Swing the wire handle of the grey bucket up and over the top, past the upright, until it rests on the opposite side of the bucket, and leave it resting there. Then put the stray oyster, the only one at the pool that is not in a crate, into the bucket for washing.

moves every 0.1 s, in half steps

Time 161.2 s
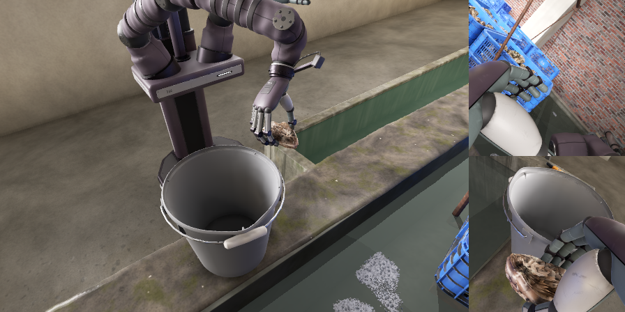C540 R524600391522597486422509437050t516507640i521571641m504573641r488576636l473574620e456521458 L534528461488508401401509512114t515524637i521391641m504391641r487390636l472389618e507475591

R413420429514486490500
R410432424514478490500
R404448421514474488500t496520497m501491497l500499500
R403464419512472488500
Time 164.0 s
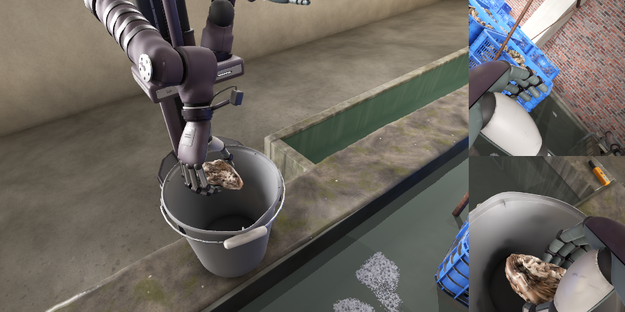C540 R487607359533593514450530419051t515507640i521571641m504574641r488576636l473575620e420522437 L533528461489508401401509512114t515524637i521391641m504391641r487390636l472389618e507475591

R500622502504500503500
R502620502504500503500
R500620500504500501500i500488497r500497499l499498500
R500622502e525580483
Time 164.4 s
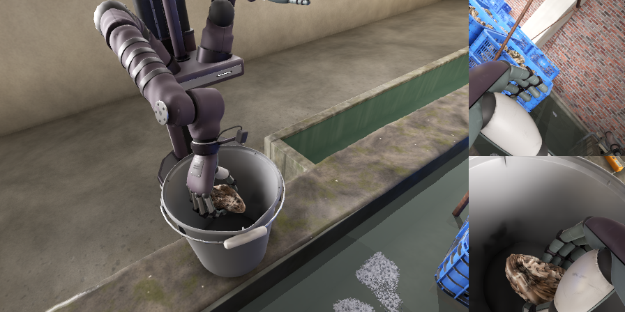C540 R487628359532593516450531420051t515507640i521571641m504574641r488576636l473574621e423534434 L533528461489508401401509512114t515524637i521391641m504391641r487390636l472389618e507475591

R498622502502500500500e524584487
R502620502e525588492
R502610502e521586495
R500598502500500502500e518582499
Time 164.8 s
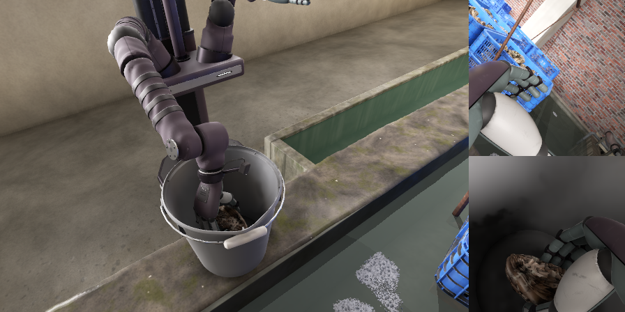C540 R487649359532593518450532420051t515507640i521571641m504574641r487576636l472574621e426548432 L533528461489508401401509512114t515524637i521391641m504391641r487390636l472389618e507475591

R500576502e516568500
R500558502500500500500e512556502
R500542502t496520497m500490496l501498500e510542501
R498532502
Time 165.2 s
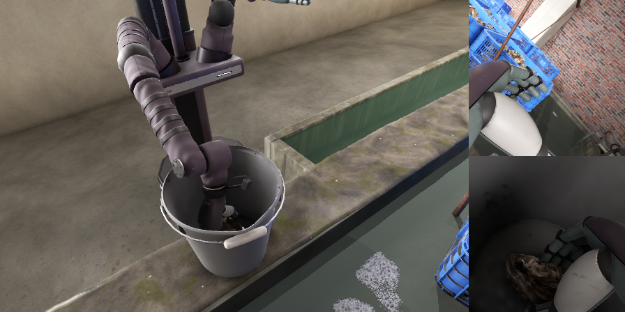C540 R487661359531593518450532420051t515507640i521571641m504574641r487577636l472575621e428558432 L533528461489508401401509512114t515524637i521391641m504391641r487390636l472389618e507475591

hold
R498508502
hold
R500498502
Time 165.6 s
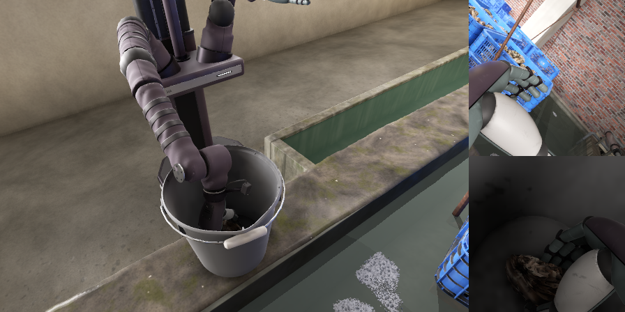C540 R487664359532593518450532420050t514507640i521571640m504573640r487576636l473575621e429561432 L533528461489508401401509512114t515524637i521391641m504391641r487390636l472389618e507475591

Rt499520497i500489498
hold
Rt499510499i500494499m500495499r500499500l500499500
Rt499500500i499500500m500499500r500500501l500501500
Rt499498500i500502500m500502500r500502500l500502500
Rt500496500i500504500m500504500r500504500l500504500
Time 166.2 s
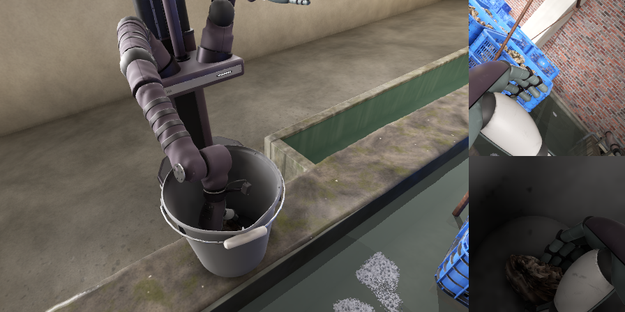C540 R487664359532593518450532420052t514506640i521572641m504574641r487577636l473576621e429561432 L533528461489508401401509512114t515524637i521391641m504391641r487390636l472389618e507475591

Rt500490500i500513500m500511500r500508500l500512500
Rt501488500i500515500m500513500r500512500l500515500
Rt501492499m500512500r500508500l500510500
Rt501498499m500509500r500506500l500505500
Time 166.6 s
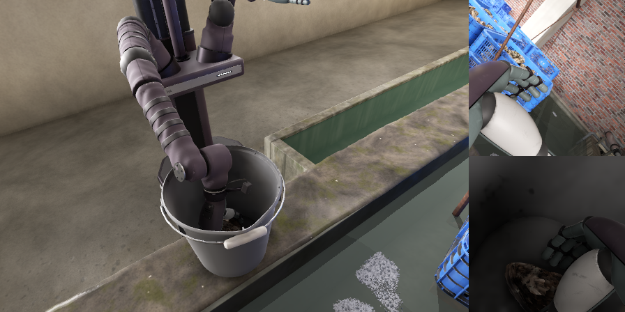C540 R487663359532593518450532420075t514495640i521585641m504584640r487586636l473589621e429560432 L533528461489508401401509512114t515524637i521391641m504391641r487390636l472389618e507475591

Rt500502500m500508500
Rt500502500
R498492502
R498474502m501505501r500502500
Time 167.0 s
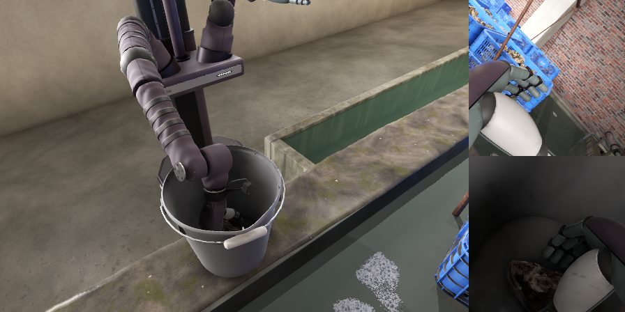C540 R487663359531593517449532420078t515496639i521588641m504589639r487590636l472592621e429560433 L533528461489508401401509512114t515524637i521391641m504391641r487390636l472389618e507475590

R498448502
R498424502m500498501r500499500
R498402502m499496500
R498386502
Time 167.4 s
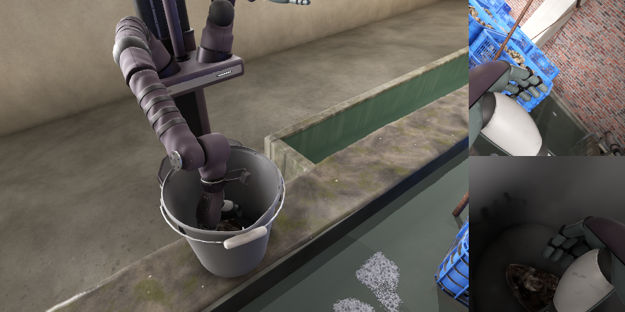C540 R487653359532593517450532420078t515496639i521588641m504591641r487590636l472592621e427551432 L533528461489508401401509512114t515524637i521391641m504391641r487390636l472389618e507475591

R498374502498500500500m500498500
R498368500e482412512
R498366502498500500500e486412516
R500366502498500498500
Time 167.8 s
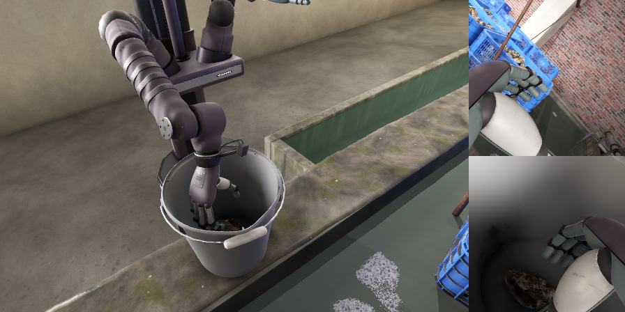C540 R487631359532593516449531420077t515496639i521588641m504589641r487590636l472592621e423535433 L533528461489508401401509512114t515524637i521391641m504391641r487390636l472389618e507475591

R498366502496500497500
R498368502496500497500
R497368504494500499500
R495368503494502499500
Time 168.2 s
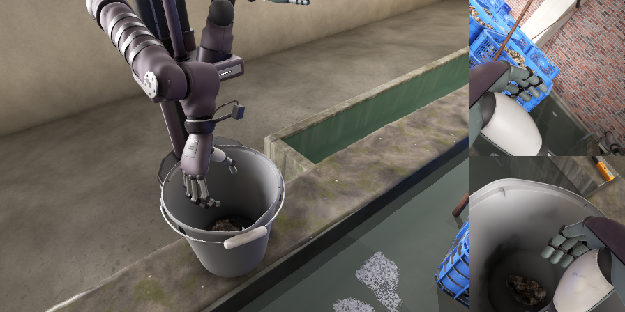C540 R487609359533593514450530419077t515496639i521588641m504589641r487589636l472592621e420522437 L533528461489508401401509512114t515524637i521391641m504391641r487390636l472389618e507475590

R482372510490502503500
R461380519485500506500
R437394531480500511500
R417408540475500517500e456394568
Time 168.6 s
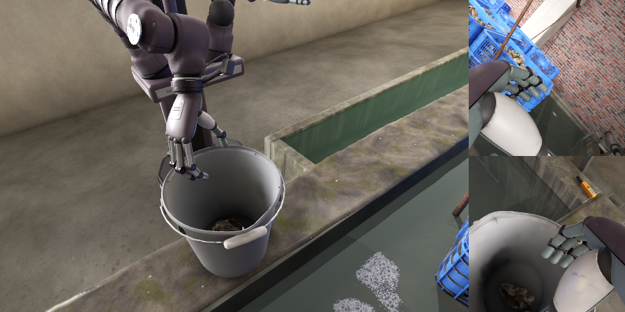C540 R481588361531595506448522417077t515496639i521588641m504589641r487589636l472592621e414508444 L533528461488508401401509512114t515524637i521391641m504391641r487390636l472389618e507475590

R413428544475500521500
R418444538477500519500
R435462531484500516500
R452476521488500510500
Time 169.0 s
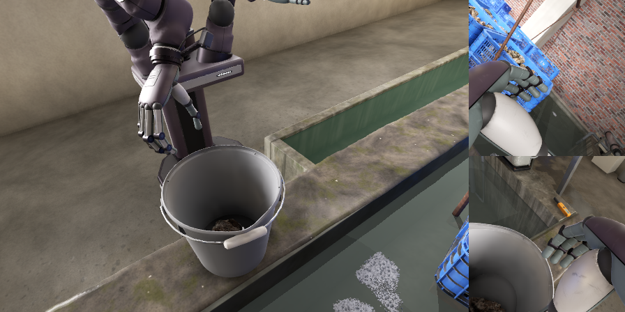C540 R467578366520598492447504415077t515496639i521588641m504589641r487589636l472592621e407493455 L533528461489508401401509512114t515524637i521391641m504391641r487390636l472389618e507475590

R472486514493498507500
hold
hold
hold
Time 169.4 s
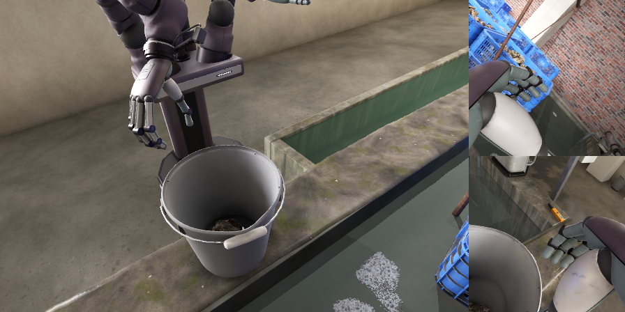C540 R464576368518598489448500415077t515496639i521588641m504589641r487589636l472592621e406491458 L533528461489508401401509512114t515524637i521391641m504391641r487390636l472389618e507475590

hold
hold
hold
hold
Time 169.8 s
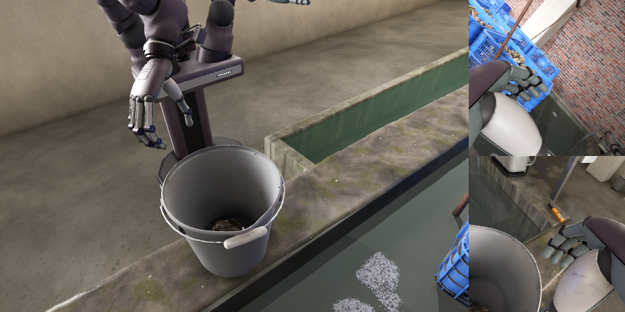C540 R463576368518598489448500415077t515496639i521588641m504589641r487589636l472592621e406491458 L533528461489508401401509512114t515524637i521391641m504391641r487390636l472389618e507475590

hold
hold
